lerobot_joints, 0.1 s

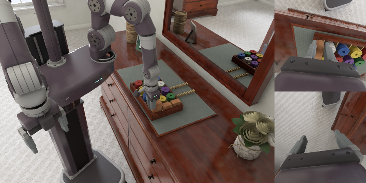R joints 16 -3 13 125 0 45 -16, 319 -263 361, 0 0 -100, 0 100 0, 94. L joints 14 7 74 90 -26 8 77, 320 266 110, 3 7 -100, -91 41 0, 28. Torso joints 951. Base. Camera 761 -384 877, -48 58 -65, 76 65 2
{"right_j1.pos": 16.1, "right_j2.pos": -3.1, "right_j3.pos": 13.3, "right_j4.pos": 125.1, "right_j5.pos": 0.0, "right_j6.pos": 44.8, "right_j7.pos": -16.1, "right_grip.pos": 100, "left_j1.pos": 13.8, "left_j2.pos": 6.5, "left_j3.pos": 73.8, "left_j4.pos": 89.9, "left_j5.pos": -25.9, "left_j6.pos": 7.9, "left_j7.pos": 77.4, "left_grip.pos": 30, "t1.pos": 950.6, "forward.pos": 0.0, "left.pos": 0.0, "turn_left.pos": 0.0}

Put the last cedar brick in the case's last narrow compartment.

{"right_j1.pos": 16.1, "right_j2.pos": -3.1, "right_j3.pos": 13.3, "right_j4.pos": 125.1, "right_j5.pos": 0.0, "right_j6.pos": 44.7, "right_j7.pos": -16.1, "right_grip.pos": 100, "left_j1.pos": 13.7, "left_j2.pos": 6.7, "left_j3.pos": 75.3, "left_j4.pos": 88.5, "left_j5.pos": -26.7, "left_j6.pos": 7.7, "left_j7.pos": 78.2, "left_grip.pos": 24, "t1.pos": 950.6, "forward.pos": 0.1, "left.pos": 0.1, "turn_left.pos": 0.0}
